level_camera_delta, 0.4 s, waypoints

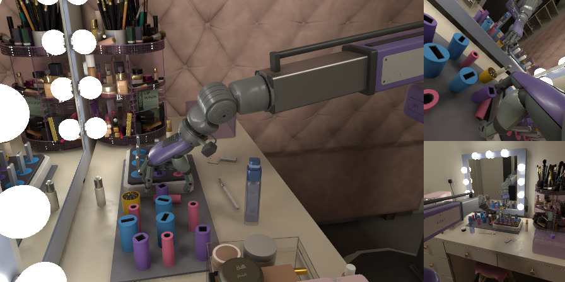R -100 397 661, 0 99 15, -100 0 0, 72, tips 15 4 122, 24 91 123, 7 91 123, -9 32 78, -18 32 70. Camera 447, 0 40 92, 100 0 0

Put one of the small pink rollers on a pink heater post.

R499528499500502500500t500500500i500500500m500500500r500500499l500500501
